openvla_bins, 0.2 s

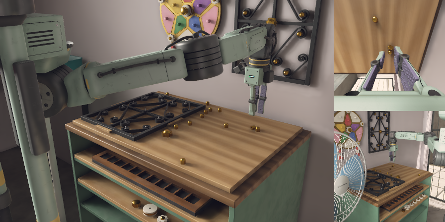R 296 -8 1077, 2 93 36, 67 -28 69, 24. Base. Camera 477, -2 -93 -36

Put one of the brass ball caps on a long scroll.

135 135 124 129 168 143 47 128 128 128
